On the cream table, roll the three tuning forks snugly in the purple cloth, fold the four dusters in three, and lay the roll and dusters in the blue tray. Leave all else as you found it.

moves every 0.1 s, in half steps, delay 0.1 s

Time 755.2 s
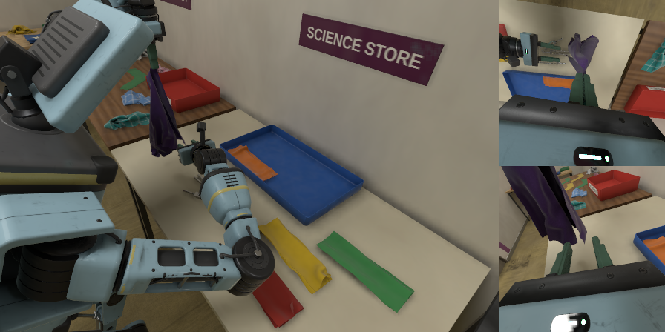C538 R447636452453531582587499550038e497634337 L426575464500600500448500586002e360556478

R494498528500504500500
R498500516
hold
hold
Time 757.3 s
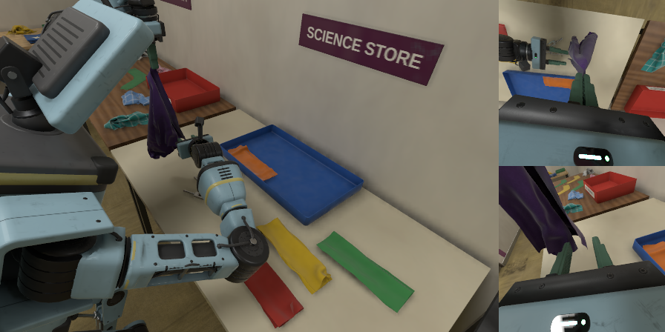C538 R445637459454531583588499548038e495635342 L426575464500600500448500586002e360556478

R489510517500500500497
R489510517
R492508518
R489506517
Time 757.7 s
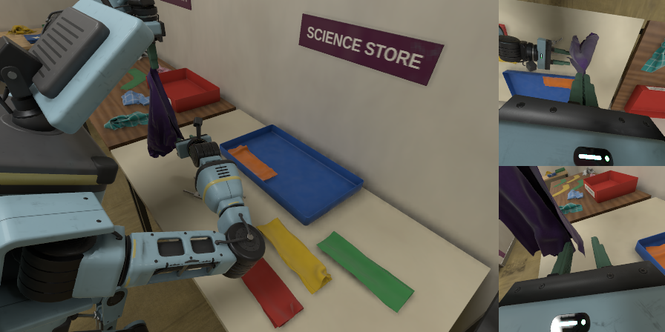C538 R443639462454531583588499548035e493636346 L426575464500600500448500586002e360556478

R489504517
R489504515
R494504511
R496502506
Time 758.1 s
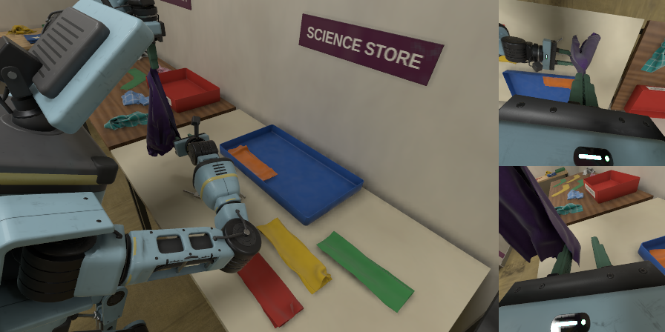C538 R441640465454531583588500548035e492637349 L426575464500600500448500586002e360556478

R499500503
hold
hold
hold
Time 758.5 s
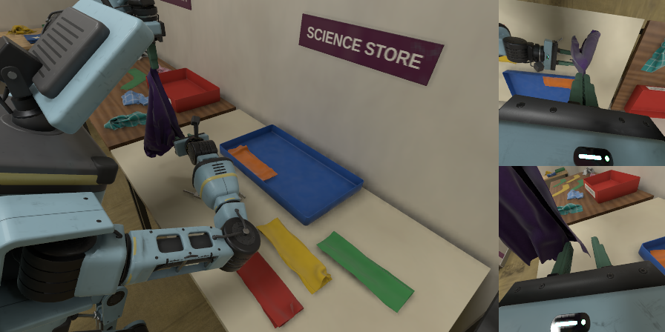C538 R441640466454531583588499548035e491637349 L426575464500600500448500586002e360556478

hold
hold
hold
hold
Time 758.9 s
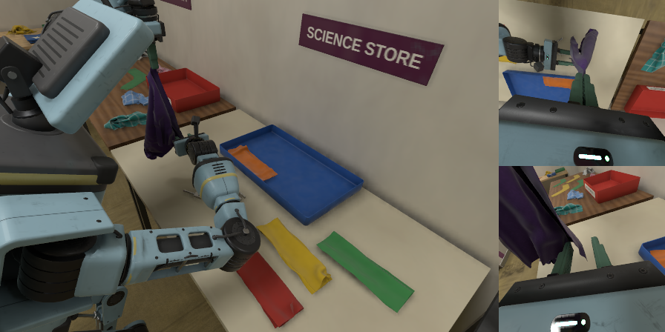C538 R441640466454531583588499548035e491637349 L426575464500600500448500586002e360556478

R500500500500500500493
hold
R500500500500500500493
R500500500500500500493
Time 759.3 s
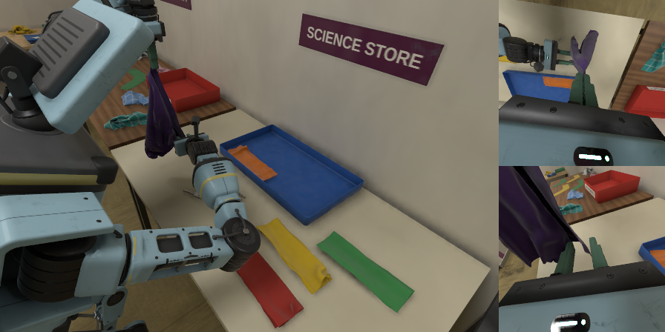C538 R441640466454531583588499548028e491637349 L426575464500600500448500586002e360556478

hold
R500500500500500500493
R500500500500500500493
hold
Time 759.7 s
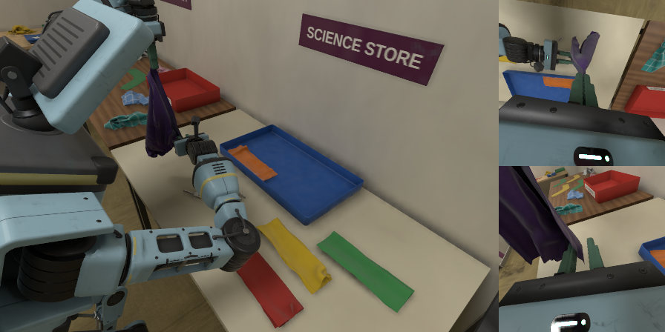C538 R441640466454531583588499548014e491637349 L426575464500600500448500586002e360556478

R500500500500500500494
hold
R500500500500500500497
hold
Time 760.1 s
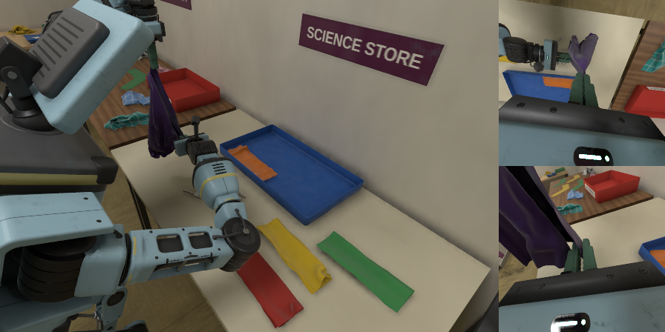C538 R441640466454531583588499548002e491637349 L426575464500600500448500586002e360556478

hold
hold
R500500500500500500497
hold
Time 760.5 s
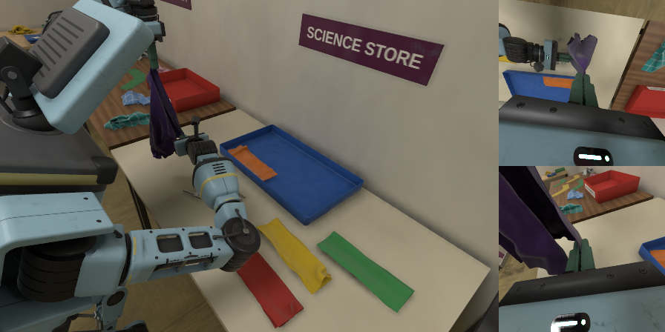C538 R441640466454531583588499548002e491637349 L426575464500600500448500586002e360556478

hold
hold
hold
hold
